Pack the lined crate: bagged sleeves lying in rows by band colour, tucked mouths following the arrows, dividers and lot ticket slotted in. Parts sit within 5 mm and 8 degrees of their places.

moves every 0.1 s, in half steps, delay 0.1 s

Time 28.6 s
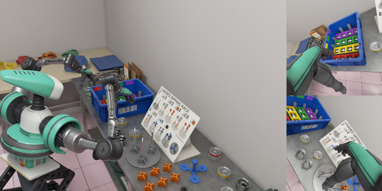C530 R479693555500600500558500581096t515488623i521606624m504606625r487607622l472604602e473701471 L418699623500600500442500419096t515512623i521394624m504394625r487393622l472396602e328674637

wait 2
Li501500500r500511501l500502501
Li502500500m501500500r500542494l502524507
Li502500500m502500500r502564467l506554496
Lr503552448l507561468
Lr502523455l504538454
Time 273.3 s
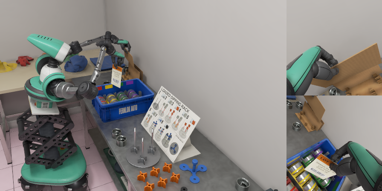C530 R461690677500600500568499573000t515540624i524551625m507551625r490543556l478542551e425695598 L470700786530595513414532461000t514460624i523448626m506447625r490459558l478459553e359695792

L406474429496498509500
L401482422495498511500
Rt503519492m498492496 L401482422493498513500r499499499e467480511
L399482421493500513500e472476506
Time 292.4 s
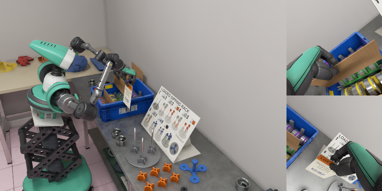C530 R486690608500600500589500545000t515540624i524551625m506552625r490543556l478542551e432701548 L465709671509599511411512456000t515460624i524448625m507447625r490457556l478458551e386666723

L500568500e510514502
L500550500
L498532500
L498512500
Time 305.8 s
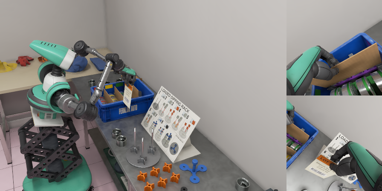C530 R486690609500600500589500545000t515540624i523551625m507552625r490543556l478542551e432701548 L485724680515599506414516452000t515460624i524448625m506446624r490458556l478459551e391673722

L498522500
L500526500
L500524500e503502497
L500516500
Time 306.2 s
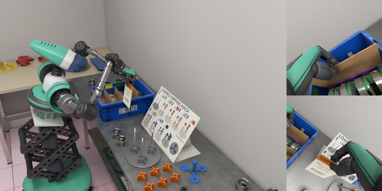C530 R486690609500600500589500545000t515540624i523551625m507552625r490543556l478542551e432701548 L485729680515599506414516452000t515460624i524448625m506446624r490458556l478459551e392674722

L498508498
hold
hold
L500498502
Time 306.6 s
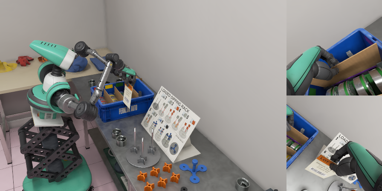C530 R486690609500600500589500545000t515540624i523551625m507552625r490543556l478542551e432701548 L484731680515599506414516452000t515460624i524448625m506446624r490458556l478459551e392674722

hold
hold
L500498500
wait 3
L498510502
L498524502
L500538500
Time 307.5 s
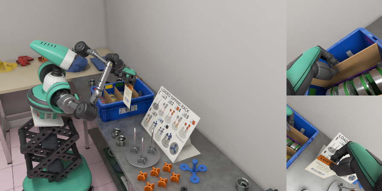C530 R486690609500600500589500545000t515540624i523551625m507552625r490543556l478542551e432701548 L484733680515599506414516452000t515460624i524448625m506446624r490458556l478459551e392675722

L500544498
L498540498
L498526500t502486495i498507498m500505498r500499500
L500512500t501495498i500502499m500502499r500499500
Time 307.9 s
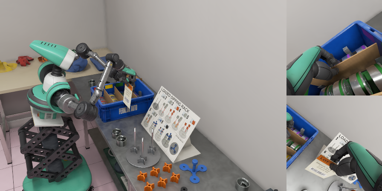C530 R486690609500600500589500545000t515540624i523551625m507552625r490543556l478542551e432701548 L484741680515599506414516452000t515460624i524447625m506446624r490458556l478459551e394678722

Lt500501500i500499500m500499500r500501500
Lt500501500m500499500r500501500
Lt500501500i500498500m500498500
Lt500502500i500498500m500498500
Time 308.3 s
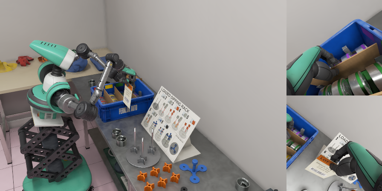C530 R486690609500600500589500545000t515540624i523551625m507552625r490543556l478542551e432701548 L485741680515599506414516452002t515462624i524446626m506445625r490458556l478459551e394678722

Lt500505500i500493500m500494500r500500501l500501501
Lt500507500i500492500m500493500r500502503l501502503
Li500493500r500501506l501502505
Lm500497501l501501503
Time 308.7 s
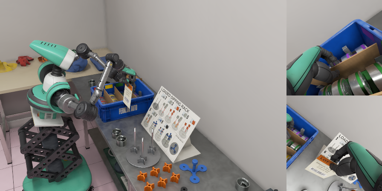C530 R486690609500600500589500545000t515540624i523551625m507552625r490543556l478542551e432701548 L485741680515599506414516452015t514468624i524438625m506438625r490460559l478461554e394678722

Lr500500503l500500502
Lr500500502l500500502
R500498502 L498498502r500500502
R501498513 L498490502r500500502
R505498530500502498500t502519492i499492496 L498478502r500500502l501500502e492486498
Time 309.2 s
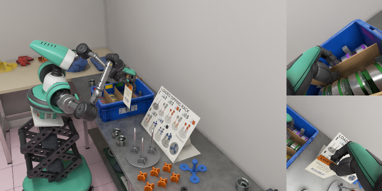C530 R486689609500600500589500545000t515540624i523551625m507552625r490543556l478542551e433701549 L484741680515599506414516452018t515470624i524437625m506437626r490460563l478461557e394678723

R514500557503502497500 L492462508r500500502
R518500582 L483450521r500500502
R523502606503500497500 L463446543500502502500l500500501
R526504621503502495500 L448448566500504502500e442468565
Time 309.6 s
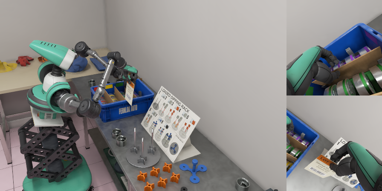C530 R489689619501600501589498545000t515540624i524551625m507552625r490543556l478542551e437698554 L483734682515599506414516452018t515470624i524437625m506437626r490460565l479461559e391674724

R526506627504502493500 L434454583499508504500e424472581
R526504627504502493500 L424458591499510506500e412482588
R527506625504502493500 L421462595499512506500e405498591
R529504626504502493500e527476586 L423462595498516508500e400508586
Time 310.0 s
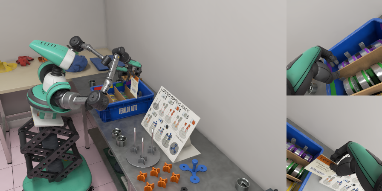C530 R495691645505600503590494544000t515540624i524551625m507552625r490543556l478542551e446694569 L470725698513599505411514456018t515470624i524437625m506437626r490460566l478461559e377669741

R529508624504502493500e522478591 L420464597498518510500e398520579
R529506622504502493500e517482594 L420462597498518508500e396528570
R526510617504500493500e511488595 L420462597500518508500e398534559
R525512606504500493500e505490587 L420462597500518510500e402540549
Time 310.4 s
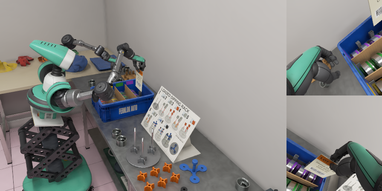C530 R502692671509600504590490542000t515540624i524551625m507552625r490543556l478542551e452689589 L454717718509600502406510467018t515470624i524437625m506437626r490460566l478461559e355673758

R520512581 L419466594498518510500e412558545
R516508555 L419466592498516508500e420562537
R510506527 L420470590498514508500e426556526
L423470583498514508500e433540513
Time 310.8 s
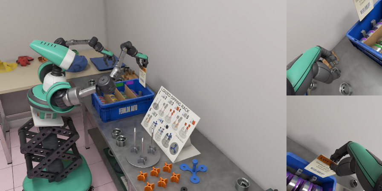C530 R507695690512599505590487542000t515540624i524551625m507552625r490543556l478542551e452688606 L435709740504600501402504480018t515470624i524437625m506437626r490460566l478461559e332686769

L436478565501512506500e451532507
L454484547501508504500e472534508
L477490528
hold
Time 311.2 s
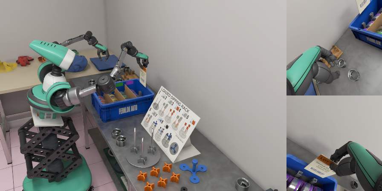C530 R507695690512599506590487542000t515540624i524551625m507552625r490543556l478542551e452688606 L423704753501600500401501488018t515470624i524437625m506437626r490460566l478461559e325693770

hold
L498500498
hold
hold
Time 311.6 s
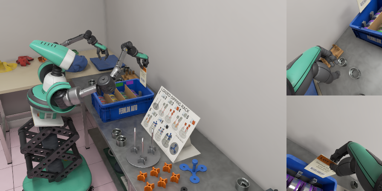C530 R508695690512599506590487542000t515540624i524551625m507552625r490543556l478542551e452688606 L423704754500600500401500488018t515470624i524437625m506437626r490460566l478461559e325693770

hold
hold
Rt503519492i498493497
hold
hold
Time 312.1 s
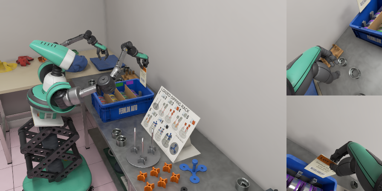C530 R508695690512599506590487542000t515540624i524552625m507552625r490543556l478542551e452688606 L423704754500600500401500488018t515470624i524437625m506437626r490460566l478461559e325693770

R498502502500502498500
R497508503498502498500
R497520503497502497500
R497532503497502497500
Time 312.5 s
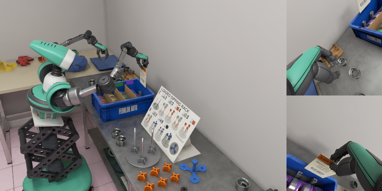C530 R507696690513599505590486541000t515540624i524552625m507552625r490543556l478542551e452688606 L423704754500600500401500488018t515470624i524437625m506437626r490460566l478461559e325693770

R498548502498502498500
R498558502498502498500
R498560502
R500552500
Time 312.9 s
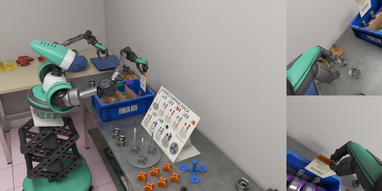C530 R507708691515599503591485540000t515540624i524552625m507552625r490543556l478542551e454693603 L423704754500600500401500488018t515470624i524437625m506437626r490460566l478461559e325693770

R500534500
R498520500e500500492
R498506500e499496496
hold
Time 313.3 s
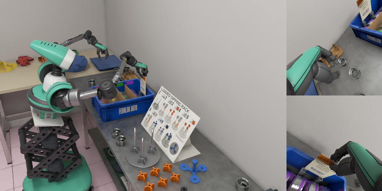C530 R507713691515599503591485540000t515540624i524552625m507552625r490543556l478542551e455695602 L423704754500600500401500488018t515470624i524437625m506437626r490460566l478461559e325693770

R500500500
L500500500
hold
R498500498500498500500
R498504498
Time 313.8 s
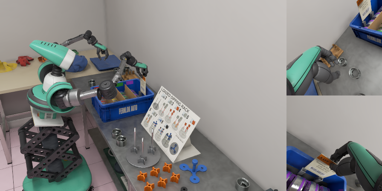C530 R507713691515599503590485540000t515540624i524552625m507552625r490543556l478542551e455695601 L423704754500600500401500488018t515470624i524437625m506437626r490460566l478461559e325693770

R498512498500496500500
R498518498
R498524498
R500524500502498500500
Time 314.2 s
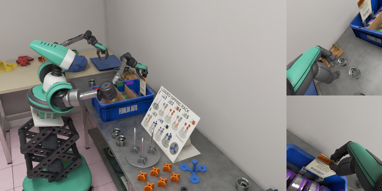C530 R507716690515599503590485542000t515540624i524552625m507552625r490543556l478542551e455697600 L423704754500600500401500488018t515470624i524437625m506437626r490460566l478461559e325693770

R500520500
R500512500
hold
hold
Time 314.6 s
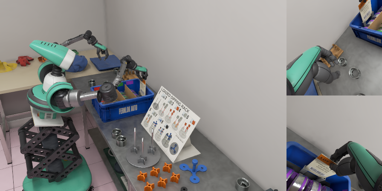C530 R507720690515599504589485542000t515540624i524552625m507552625r490543556l478542551e455699599 L423704754500600500401500488018t515470624i524437625m506437626r490460566l478461559e325693770

hold
hold
R498506500
R498516500
R500530498
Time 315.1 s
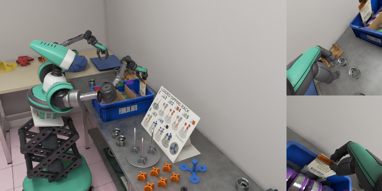C530 R507722690515599504589485542000t515540624i524552625m507552625r490543556l478542551e456699599 L423704754500600500401500488018t515470624i524437625m506437626r490460566l478461559e325693770

R500540498
R500544500
R500544500t503519492m498490494
R500530500e501506496
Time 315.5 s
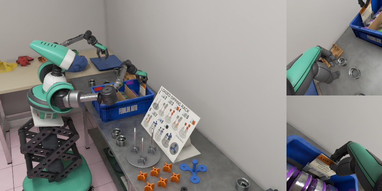C530 R507730690515599504589485542000t515540624i524552625m506552625r490543556l478542551e456703597 L423704754500600500401500488018t515470624i524437625m506437626r490460566l478461559e325693770

R498518500t502514494i499494498m499493496
R498506500t501505499i500498500m501497499
R498504500498500502500t500499500i500501500m502500500
R500504500i499501500m501501500
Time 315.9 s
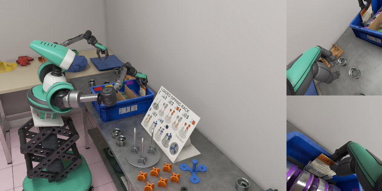C530 R507733690515599504589485542000t515539624i524552626m506552625r490543556l478542551e456703597 L423704754500600500401500488018t515470624i524437625m506437626r490460566l478461559e325693770

Rt501498500i500502500m501502500
Rt501498500i500503500m500503500
Rt501495500i500507500m501509501r500499501l500499501
Rt500494500m500511501r500499502
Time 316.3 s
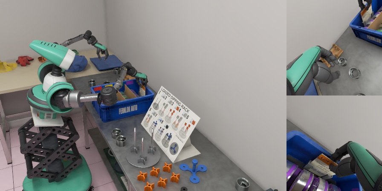C530 R506733690515599503589486542004t515536624i524555625m506554624r490543556l478541551e456703597 L423704754500600500401500488018t515470624i524437625m506437626r490460566l478461559e325693770

Rt500496500i500506500m500511501r500498506l501498505
Rt500499500i500506501m500511502r500499504l501499504
R504500501i501506501m500510503r501497504l501498504
R504492501i501507501r500499505l501499503
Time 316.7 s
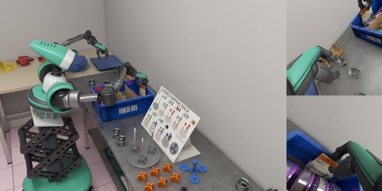C530 R506733690515599503589486543011t515532624i523558624m506559623r490541561l478540555e456703597 L423704754500600500401500488018t515470624i524437625m506437626r490460566l478461559e325693770

R504480499m500510504
R500460490i501506502
R493442478500498500500m500501501l500500502
R477428456500494502500i500498500m500495499r500500501
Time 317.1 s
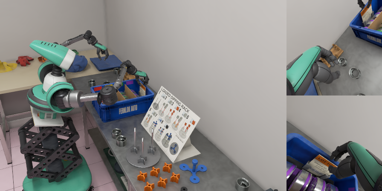C530 R506726688514599503589486543019t516533624i524565626m506568627r490540565l479539558e456701596 L423705754500600500401500488018t515470624i524437625m506437626r490460566l478461559e325693771

R466426435499492504500t499495500i499501499m500498499 Lt500503500i500497500m500497500
R456428416499488506500t499490500i499507499m500505499e483478424 Lt500508500i500492500m500492500
R450434404496486507500t500485501i500514500m500512500e478480419 Lt501513500i500487500m500487500
R447438402496486509500t500482500i500517500m500516500e474486418 Lt501517500i500484500m500484500
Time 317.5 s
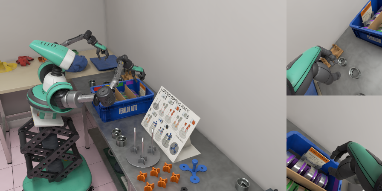C530 R497711672511599503586489550032t515524624i523571625m506571626r490540566l479539559e452697581 L423704754500600500401500488032t515477624i524429626m506429626r490460566l478461559e325693770

R445438401496486509500t500482500i500517500m500517500 Lt500518500i500482500m500482500
R443438401496486509500t500485500i500514500m500515500 Lt500515500i500485500m500485500
R443438399496486509500
R445438401496486509500
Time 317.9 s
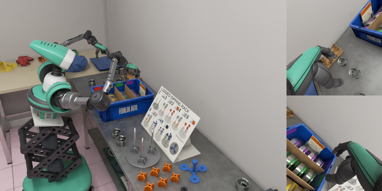C530 R486700655506600502581494558068t515506625i524588626m506588626r490540566l479539559e447696570 L423704754500600500401500488068t515494625i524411626m506411626r490460566l478461559e325693770

R448440406496486509500
R456450422496488507500 Lt500501500
R467462439497490505500
R480476463
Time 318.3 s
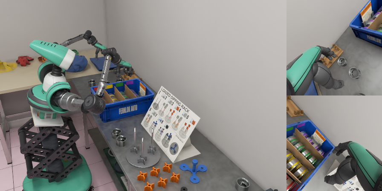C530 R474688636501600501575499566073t515503625i524590626m506591626r490540566l479539559e440696559 L423704754500600500401500488073t515497624i524409626m506409626r490460566l478461559e325693770

R490488481
hold
hold
R500498500
hold
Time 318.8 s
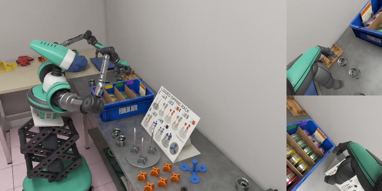C530 R473687633500600500575500566073t515503625i524590626m506591626r490540566l479539559e440696558 L423704754500600500401500488073t515497624i524409626m506409626r490460566l478461559e325693770

hold
hold
hold
hold
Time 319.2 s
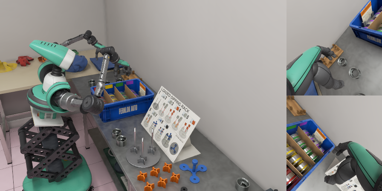C530 R473687633500600500575500566073t515503625i524590626m506591626r490540566l479539559e440696558 L423704754500600500401500488073t515497624i524409626m506409626r490460566l478461559e325693770

hold
hold
hold
hold
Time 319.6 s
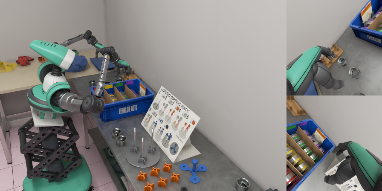C530 R473687633500600500575500566073t515503625i524590626m506591626r490540566l479539559e440696558 L423704754500600500401500488073t515497624i524409626m506409626r490460566l478461559e325693770

done
